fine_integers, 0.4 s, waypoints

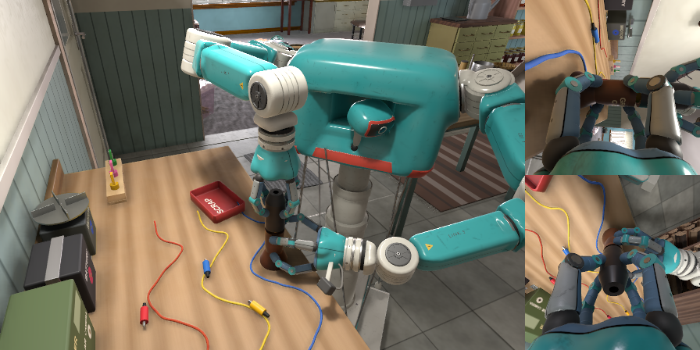R 521 -65 136, 1 1 -100, 44 90 1, 30, tips 0 -21 122, 22 0 123, 0 23 122, -21 0 122. L 521 -55 54, 11 -99 -7, 71 3 70, 44, tips 0 29 122, 28 0 123, 0 -28 123, -32 0 122. Base. Camera 991 122 521, -77 -35 -53, -42 91 1
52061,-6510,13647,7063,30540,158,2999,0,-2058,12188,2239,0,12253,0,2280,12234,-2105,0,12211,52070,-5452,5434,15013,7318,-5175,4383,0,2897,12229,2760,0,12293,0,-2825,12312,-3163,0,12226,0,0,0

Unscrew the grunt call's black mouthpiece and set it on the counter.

52178,-6443,13726,-7033,30548,137,1522,0,443,10589,-1464,0,9552,100,-1417,9534,1391,0,9713,52089,-5437,5363,15026,7336,-5189,2869,100,-107,10626,-1637,-700,9094,800,1773,8611,952,-1000,9626,-1,0,0
